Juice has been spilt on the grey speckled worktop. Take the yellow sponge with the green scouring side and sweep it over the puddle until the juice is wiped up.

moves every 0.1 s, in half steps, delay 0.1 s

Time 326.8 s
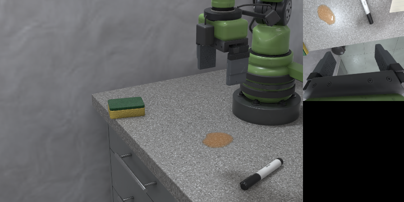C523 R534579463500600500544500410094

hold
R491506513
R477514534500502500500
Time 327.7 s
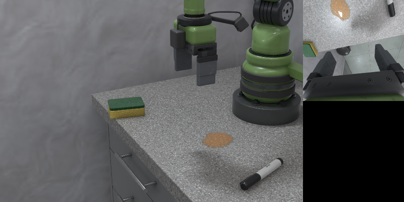C523 R520587482501600499538499408094

R419546624503510501500
R419546624503512501500
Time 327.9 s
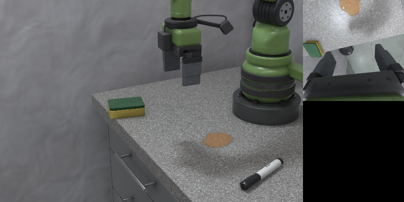C523 R514591492500600499536499407094

R418548622503512501500
R418550622501512502500
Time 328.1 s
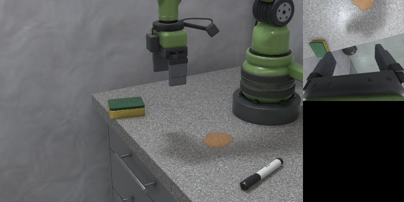C523 R507594502500600500533499406094

R420552621501510502500
R420556621501510502500
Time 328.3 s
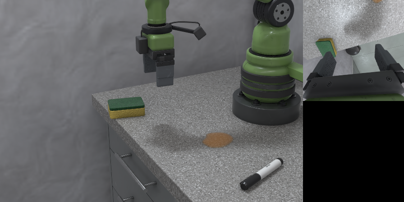C523 R501598511500600499530499405094

R422562616503510501500
R426568611503512501500
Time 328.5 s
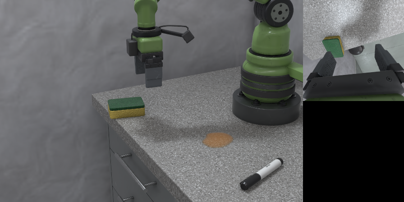C523 R494603521500600499527499404094

R436568595500510500500
R450562574500508500500
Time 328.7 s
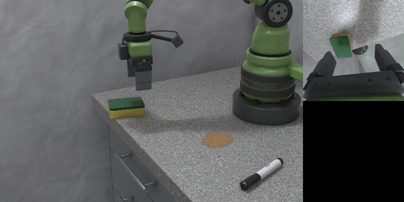C523 R489608529500600500524500403094

R467546550501506502500
R480526528
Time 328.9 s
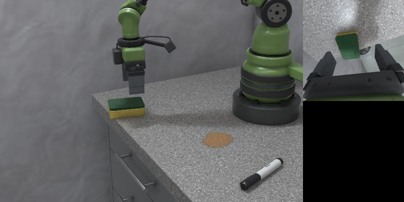C523 R485613535501600499522499402094

hold
hold
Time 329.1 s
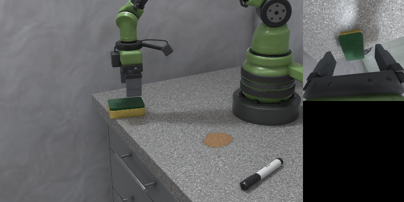C523 R483615537500600500521500402094

hold
hold
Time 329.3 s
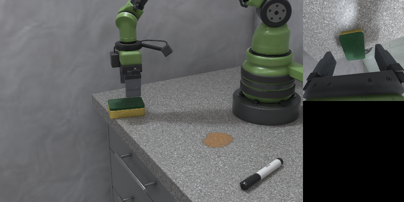C523 R483615538500600500521500402094

R498504501
R491518500
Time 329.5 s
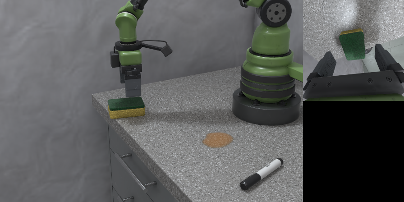C523 R483615538500600500521500402094

R482536500
R479554499
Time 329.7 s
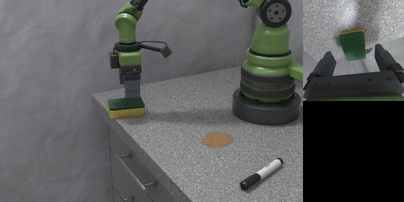C523 R482616538500600500521500402094

R481564498
R488564499
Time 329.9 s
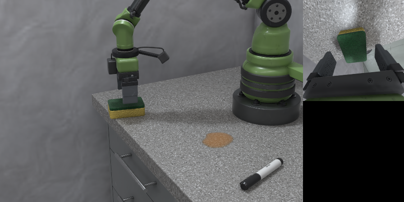C523 R481620538500600500521500402094

R495556498
R497536499
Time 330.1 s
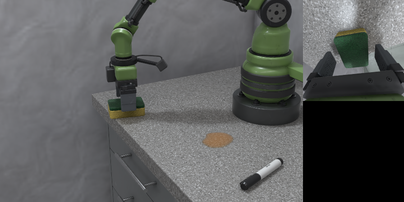C523 R480626538500600500521500402094

R500518500
hold
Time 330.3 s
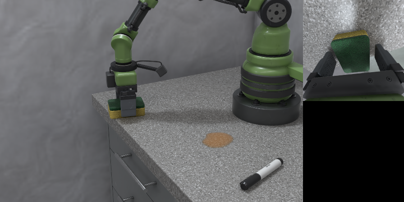C523 R480629537500600500521500402094

hold
hold
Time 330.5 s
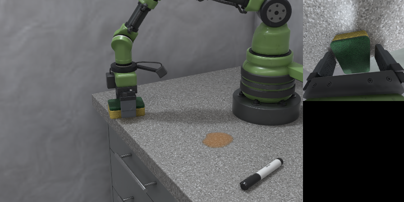C523 R480630537500600500521500402094

R500500500500500500460
hold
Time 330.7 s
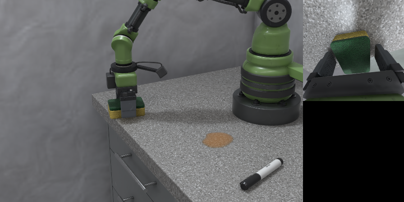C523 R480630538500600500521500402094

hold
hold
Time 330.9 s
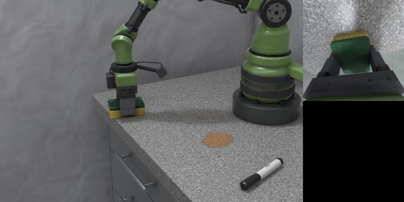C523 R480630537500600500521500402057

hold
hold
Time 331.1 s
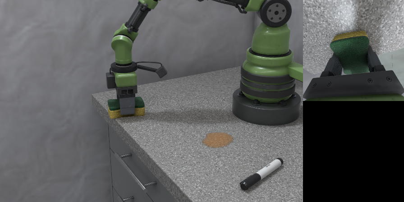C523 R480630537500600500521500402055

R500490500
R500468500
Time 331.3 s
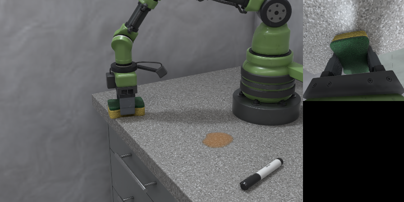C523 R480630537500600500521500402055

R507452496500498500500
R518450491500494500500
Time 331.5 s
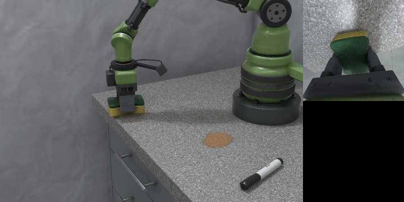C523 R480627537500600500521500402055

R540460477499484498500
R563478461499474498500
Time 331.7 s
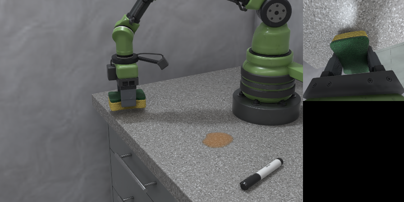C523 R481623537500600500523500403055

R586492448500464500500
R602502440500458500500
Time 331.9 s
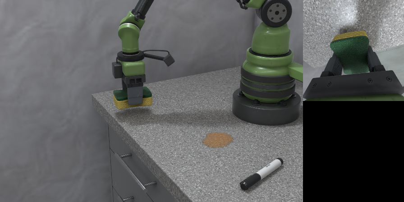C523 R486621533500600500530500405055

R611506435500454500500
R614508433499454498500
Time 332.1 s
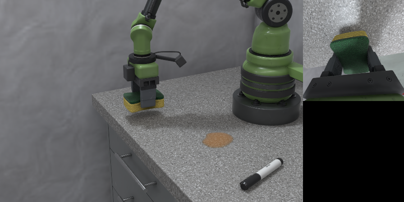C523 R494621529499600500541500409055

R615508435499454498500
R613508436499454498500
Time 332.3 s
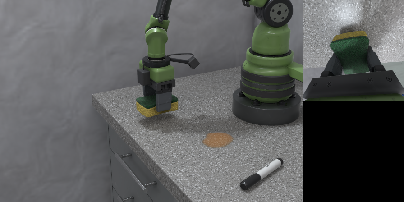C523 R503622523500600500552500415055

R601506442500458500500
R584506453500464500500
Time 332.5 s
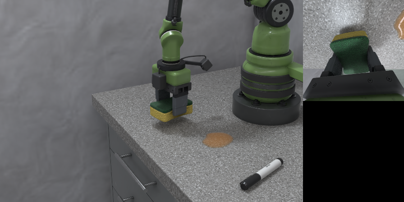C523 R512623518500600500563500422055

R557504467500476500500
R533502481
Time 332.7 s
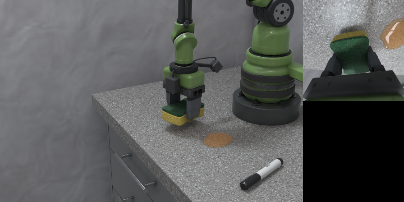C523 R519623514499600500570500429055

hold
hold
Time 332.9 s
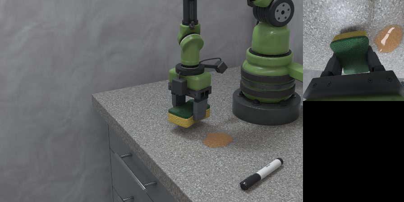C523 R522623513499600500572500431055

R501500497499498498500
hold
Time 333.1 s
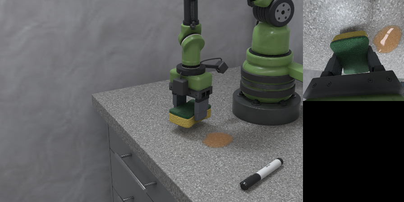C523 R522623513499600500573500431055

hold
hold
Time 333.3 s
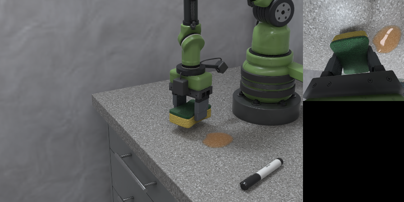C523 R522623513500600500573500432055

R500500500500500500500
R504510498
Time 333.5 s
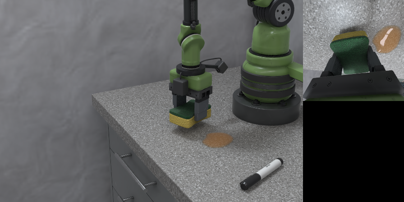C523 R522623513500600500573500432055

R512530494
R522542486
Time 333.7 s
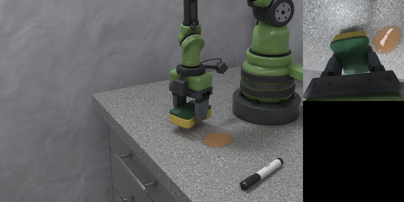C523 R522624512500600500573500432055

R531542477
R539530467
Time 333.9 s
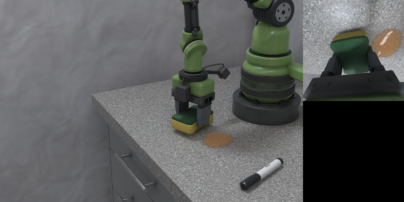C523 R524628511500600500573500432055

R552518456
R561508447
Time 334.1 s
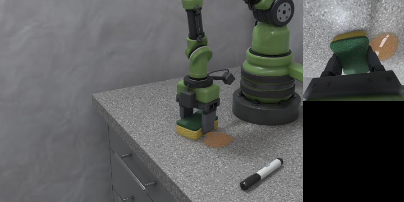C523 R527630508500600500573500432055

R567504442
R567504437
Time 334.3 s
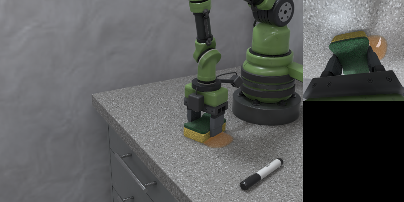C523 R532630504499600500573501432055

R569504436
R559502439
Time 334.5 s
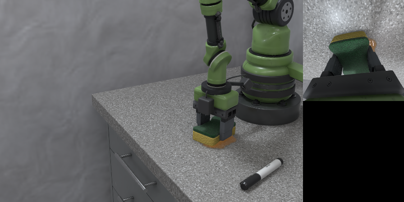C523 R537630499499600501573501432055

R542502441
R515502454
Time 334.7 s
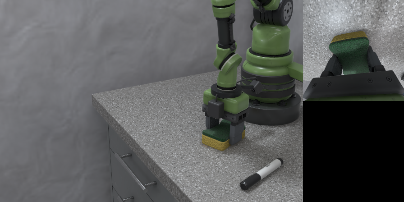C523 R542630494499600501573501432055

R485502474
R461502502
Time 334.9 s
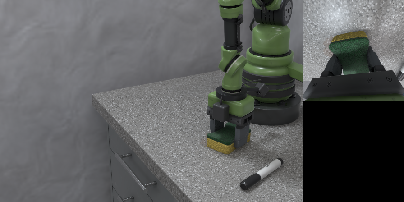C523 R543630491500600501573501432055

R444502526
R436502546
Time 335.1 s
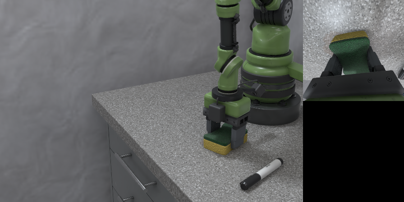C523 R540630491500600500573500432055

R431502558
R431500562
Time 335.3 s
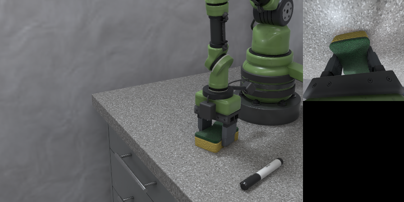C523 R535630495500600500573500432055

R433498563
R437486557500502500500
